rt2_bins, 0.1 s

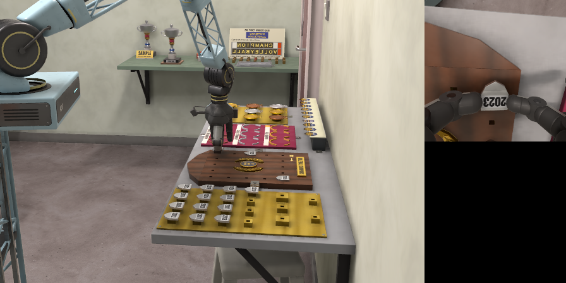R 615 441 30, 0 6 -100, 18 98 6, 29, tips 0 -28 158, 30 103 173, 0 24 160, -30 107 171. Base. Camera 469 -1408 651, 6 95 -30, 100 -7 0

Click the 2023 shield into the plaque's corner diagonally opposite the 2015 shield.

0 128 128 126 129 128 128 230 128 128 128 128 128 128 128 128 128 128 128 128 128 128 128
